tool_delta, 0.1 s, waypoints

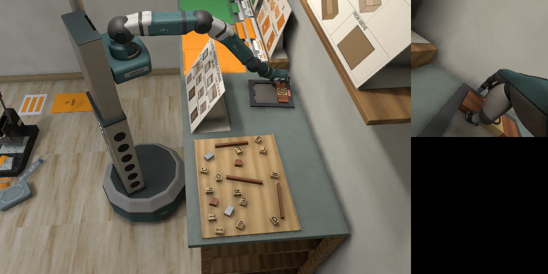R 413 1134 1305, 30 94 15, 95 -30 -3, 35, tips 15 12 124, 15 81 126, 6 43 74. Base. Camera 1172, 0 77 63, 100 0 0

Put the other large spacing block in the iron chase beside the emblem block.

R503498480500500500499t500500500m500500499 B500500500
